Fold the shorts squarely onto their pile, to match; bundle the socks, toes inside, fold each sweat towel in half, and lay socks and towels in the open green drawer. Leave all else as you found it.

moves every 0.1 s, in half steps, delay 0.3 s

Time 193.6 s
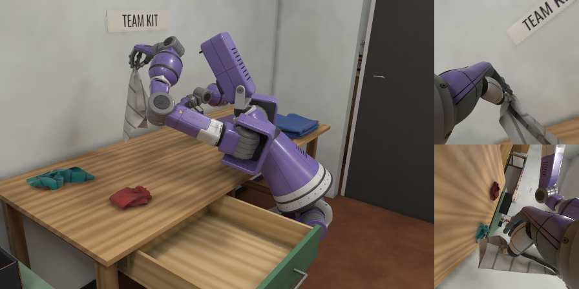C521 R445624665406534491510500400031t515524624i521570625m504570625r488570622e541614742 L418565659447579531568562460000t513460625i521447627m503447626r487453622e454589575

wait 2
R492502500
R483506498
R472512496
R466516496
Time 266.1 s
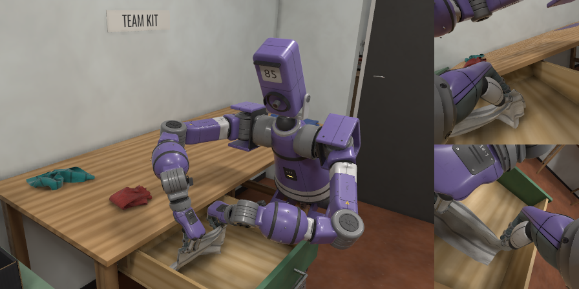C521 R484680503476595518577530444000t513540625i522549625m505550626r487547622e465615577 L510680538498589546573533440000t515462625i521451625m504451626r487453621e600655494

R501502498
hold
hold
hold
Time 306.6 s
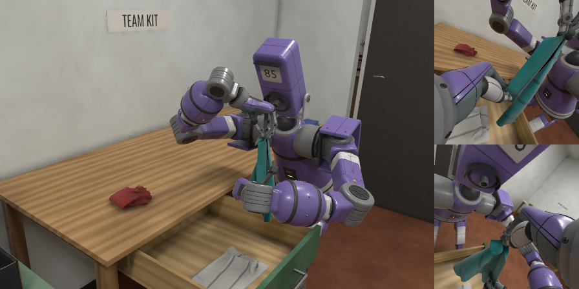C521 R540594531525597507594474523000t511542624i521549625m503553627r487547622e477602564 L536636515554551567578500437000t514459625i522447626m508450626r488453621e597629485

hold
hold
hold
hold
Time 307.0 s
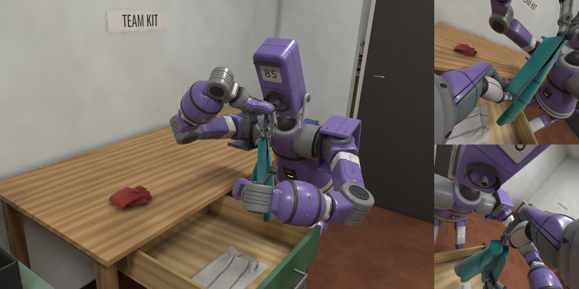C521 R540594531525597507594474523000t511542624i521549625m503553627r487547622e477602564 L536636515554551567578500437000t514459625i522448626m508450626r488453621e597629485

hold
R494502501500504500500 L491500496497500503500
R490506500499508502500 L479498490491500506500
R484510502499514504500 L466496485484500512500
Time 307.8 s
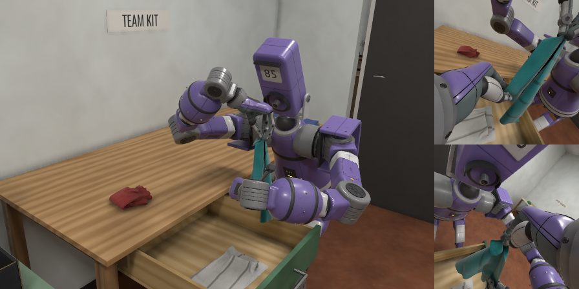C521 R537596531523597504596477514000t511542624i521549625m503553627r487547622e473603568 L530635512550561562578500437000t514459625i522448626m508450626r488453621e591626486

R480518503501520504500 L460492485479498517500
R480518503499518504500 L460490485479498517500
R481518505499518504500 L462490486479500515500
R481518505499520506500 L462490488477500518500
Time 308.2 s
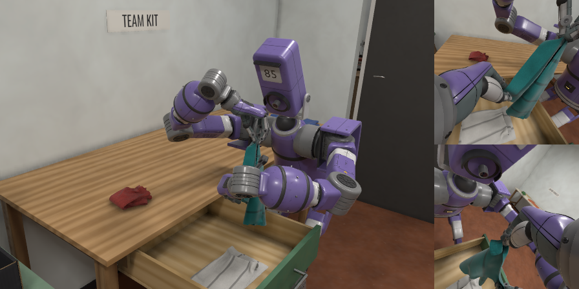C521 R533599532520598501598480502000t511542624i521549625m503553627r487547622e468604574 L522635508542574553579500438000t514459625i522448626m508451626r488453621e585619487

R482518502499520506500 L464490488477498518500
R482518502501520506500 L465490490477498518500
R482518504501520504500 L467490491479498517500
R482518504501518504500 L467488491479500517500
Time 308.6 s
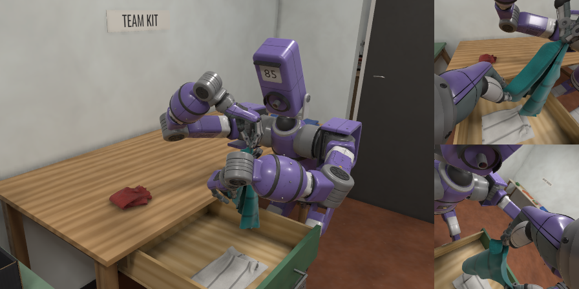C521 R528604532515599498598484486000t511542625i521549625m503553627r487547622e464605580 L512633504530587539579500439000t514459625i522448626m508451626r488453621e581615488

R482518504501516506500 L470488493477500516500
R482518502501516506500 L470486493477498516500
R482518502501518506500 L472486494479498517500
R482520502503518505500 L470482495479500517500e503478503
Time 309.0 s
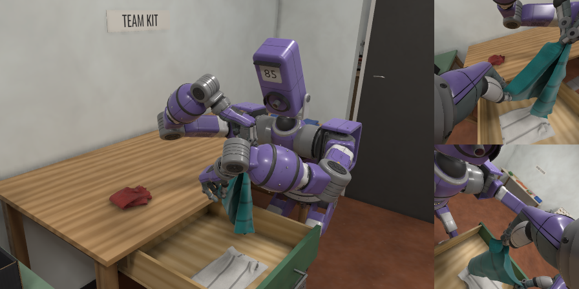C521 R525608533512599497596488473000t511542625i521549625m503553627r487547622e461607585 L505631502519595525580499439000t514459625i522448626m508451626r488453621e579611489

R484520502503516505500 L472482494479500515500
R484520502501516506500 L472480494477500518500
R484520504501518506500 L474480496477498518500
R484520504501518506500 L475476498477498518500
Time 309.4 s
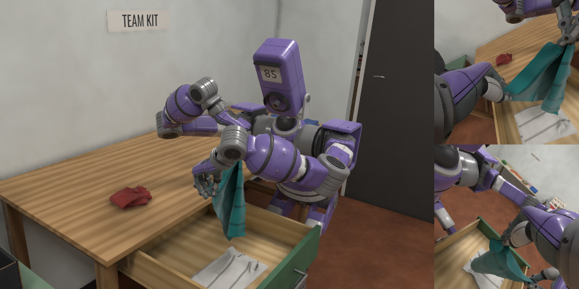C521 R521611533508600498592492462000t512542625i521549625m503553627r487547622e459607590 L499628500509599512580499440000t514459625i522448626m508451625r488453621e578607490

R484520502503516503500 L477478497479500515500
R484520502503516503500e493500522 L477478499479500515500
R484520502501518506500e493496524 L477476499479500517500
R488516503501514506500e494496520 L484480500483500514500
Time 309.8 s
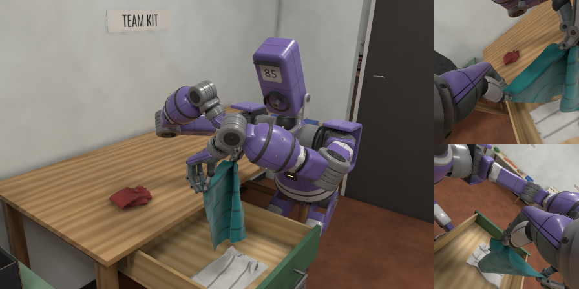C521 R517616534503600499587496450000t512542625i521550625m503553627r487547622e458608594 L492623499496600494580499441000t514460625i522448626m508451625r488453621e578604491

R492510502501510504500 L489486498488500509500
R496506501 L494494499
L498496500499500502500
L500500500
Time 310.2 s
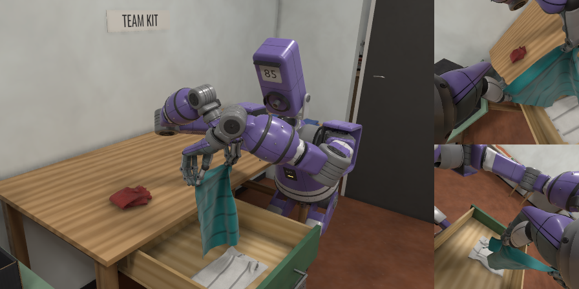C521 R515619534500600500581500441000t512542625i521550625m503553627r487547622e456608598 L488619498487597481581499441000t514460625i522448626m508451625r488453621e579602491

hold
hold
hold
hold
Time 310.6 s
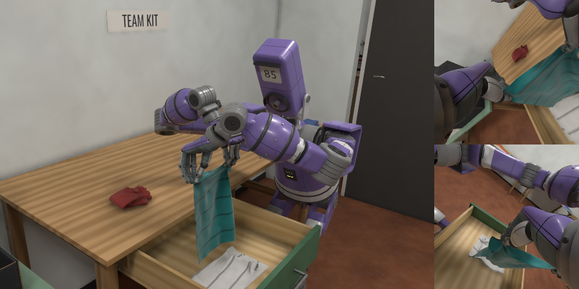C521 R514620534500600500581500441000t512542625i521550625m503553627r487547622e456608599 L488619498486597480581500441000t514460625i522448626m508451625r488453621e579602491

hold
hold
hold
hold
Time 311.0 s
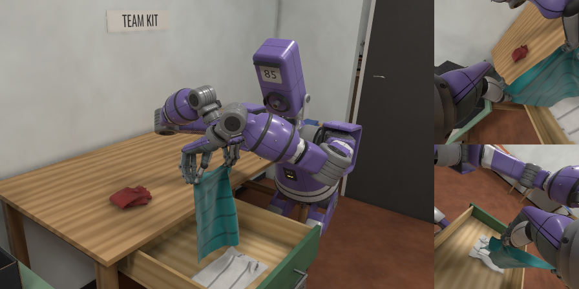C521 R514620534500600500581500441000t512542625i521550625m503553627r487547622e456608599 L488619498486597480581500441000t514460625i522448626m508451625r488453621e579602491

hold
hold
hold
hold
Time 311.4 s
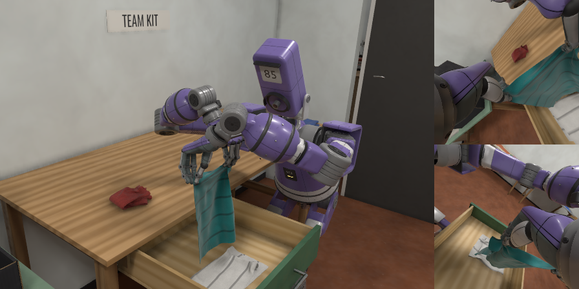C521 R514620534500600500581500441000t512542625i521550625m503553627r487547622e456608599 L488619498486597481581500441000t514460625i522448626m508451625r488453621e579602491

hold
hold
hold
hold
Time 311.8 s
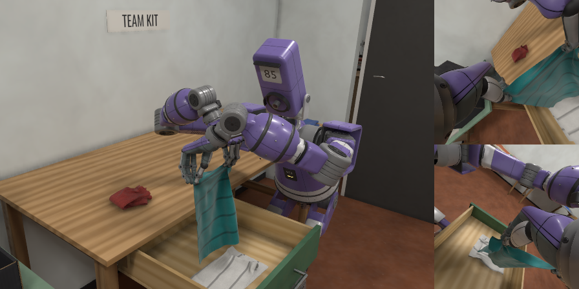C521 R514620534500600500581500441000t512542625i521550625m503553627r487547622e456608599 L488619498486597481581500441000t514460625i522448626m508451625r488453621e579602491

hold
hold
hold
hold
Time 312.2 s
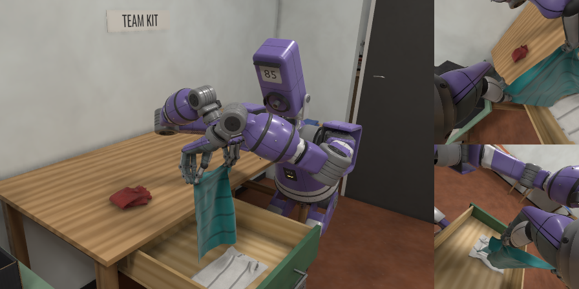C521 R514620534500600500581500441000t512542625i521550625m503553627r487547622e456608599 L488619498486597481581500441000t514460625i522448626m508451625r488453621e579602491

hold
hold
hold
hold
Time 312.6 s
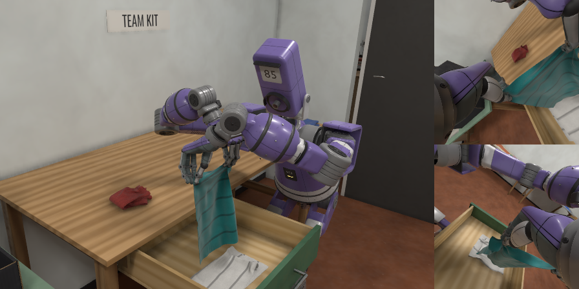C521 R514620534500600500581500441000t512542625i521550625m503553627r487547622e456608599 L488619498486597481581500441000t514460625i522448626m508451625r488453621e579602491

hold
hold
hold
hold
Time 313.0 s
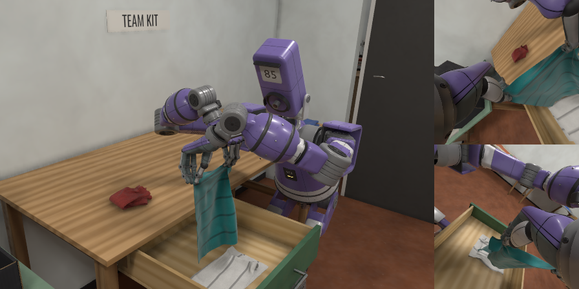C521 R514620534500600500581500441000t512542625i521550625m503553627r487547622e456608599 L488619498486597481581500441000t514460625i522448626m508451625r488453621e579602491

hold
hold
hold
hold
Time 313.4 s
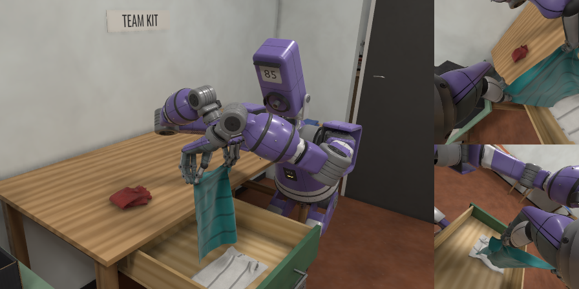C521 R514620534500600500581500441000t512542625i521550625m503553627r487547622e456608599 L488619498486597481581500441000t514460625i522448626m508451625r488453621e579602491

hold
hold
hold
hold
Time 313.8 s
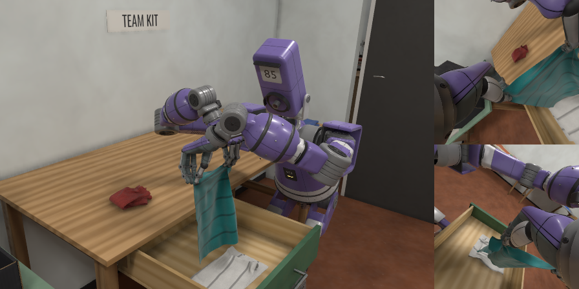C521 R514620534500600500581500441000t512542625i521550625m503553627r487547622e456608599 L488619498486597481581500441000t514460625i522448626m508451625r488453621e579602491

hold
hold
hold
hold
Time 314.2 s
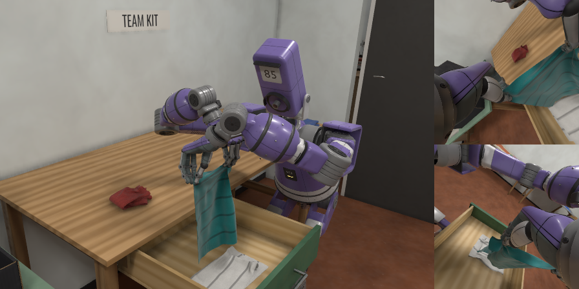C521 R514620534500600500581500441000t512542625i521550625m503553627r487547622e456608599 L488619498486597481581500441000t514460625i522448626m508451625r488453621e579602491

hold
hold
hold
hold
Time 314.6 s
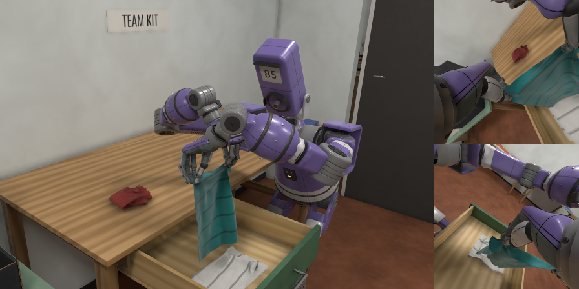C521 R514620534500600500581500441000t512542625i521550625m503553627r487547622e456608599 L488619498486597481581500441000t514460625i522448626m508451625r488453621e579602491

hold
hold
hold
R500502500505500497500 L500502500
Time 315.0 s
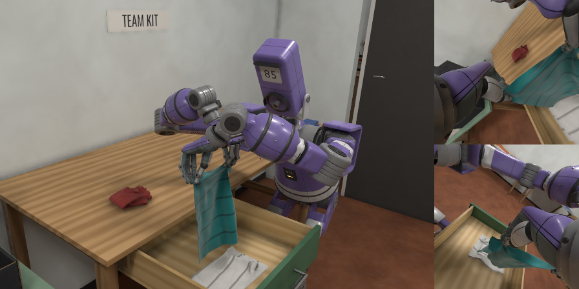C521 R514620534500600500581500441000t512542625i521550625m503553627r487547622e456608599 L488619498486597481581500441000t514460625i522448626m508451625r488453621e579602491

R498504499509500494500 L498506500
R498508499513500493500 L498510499502500501500
R496512499517500492500 L498510500
R498514499518500490500 L498510500502500501500
R498514499518500490500 L498512499
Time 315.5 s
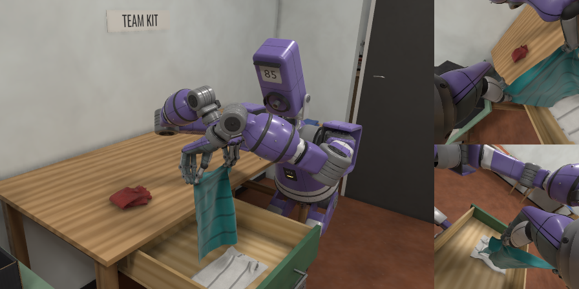C521 R514620534503600504581500441000t512542625i521550625m503553627r487547622e457608597 L488619498486597481581500441000t514460625i522448626m508451625r488453621e579603491

R496512499518500490500 L498512499502500501500
R496512499518500490500 L498512499502500501500
R498514499518498490500 L498512499502500501500e501502498
R498514499520498489500 L498512499502500501500
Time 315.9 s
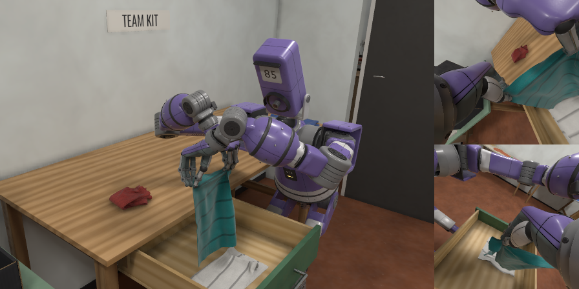C521 R514623535509598517581502441000t512542625i521550625m503553627r487547622e457611595 L487622498485597482581502441000t514460625i522448626m508451625r488453621e579605490

R498514500520500489500 L498510499502500501500
R498514500518500490500 L496510499502500501500
R498512500514500491500 L496508499502500501500
R500508500511500493500 L498506499
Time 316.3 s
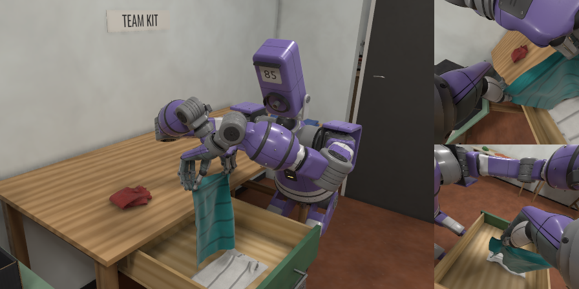C521 R513625534517594530582504442000t512542625i521550625m503553627r487547622e458613592 L487624499484598484581503441000t514460625i522448626m508451625r488453621e580606490

R500504502
R501502504504500499500
R501502504
hold
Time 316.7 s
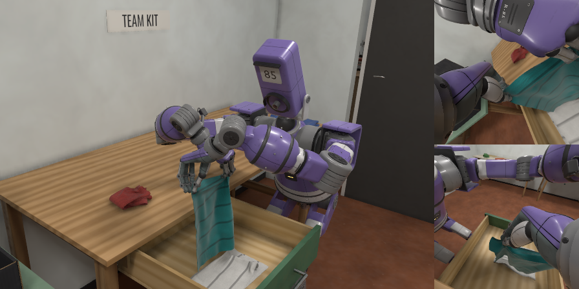C521 R513627534522590538582504443000t512542625i521550625m503553627r488546621e458615590 L487626499484598486581505441000t514460625i522448626m508451625r488453621e580607489

hold
hold
hold
hold
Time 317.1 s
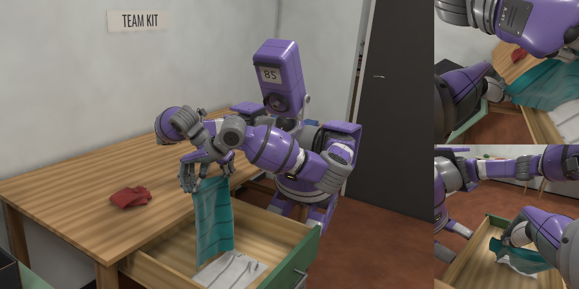C521 R513627535522590539582505443000t512542625i521550625m503553627r488546621e458615590 L487626499484598486581505441000t514460625i522448626m508451625r488453621e580607489

hold
hold
R496502507500500498500e495496515 L491500504499502502500
R485502516498500499500e493498522 L484502512499502504500
R475504524495502497500e489506533 L474504520497502507500
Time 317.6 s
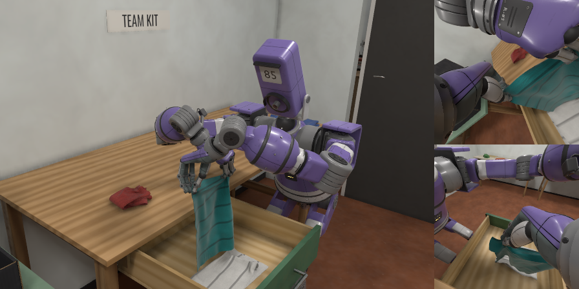C521 R513627535522590539582505443000t512542625i521550625m503553627r488546621e459615590 L487626499484598486580505441000t514460625i522448626m508451625r488453621e580607489

R467508528495504495500e487514542 L467506526496502509500
R464510529495504495500e487514548 L465508527494502512500
R462514529495504495500e487514552 L466512528495502513500
R464518529492504494500 L467516526493504514500
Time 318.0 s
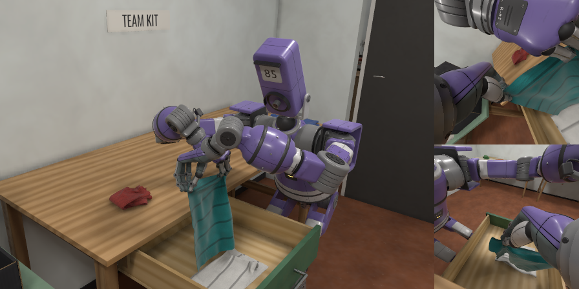C521 R507628539525590535581501441000t512542625i521550625m503553627r488546621e456616597 L481627504479597485579508440000t514460625i522448626m508451625r488453621e578607491

R466524528492504494500 L469520526493504514500
R471532525495502497500 L472530521496502511500
R479536517498500499500 L477536516
R495538505 L491540504
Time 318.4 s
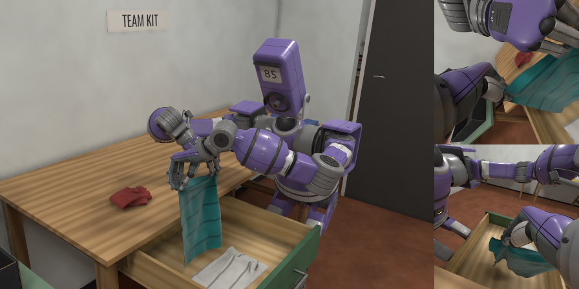C521 R500632544529591529579494439000t512542625i521550625m503553627r488546622e454620607 L474631509470594481577512437000t514460625i522448626m508451625r488453621e575610491

R507540496 L507538494
R520536487 L521534483
R528530481 L528530477
R532528480 L530528477
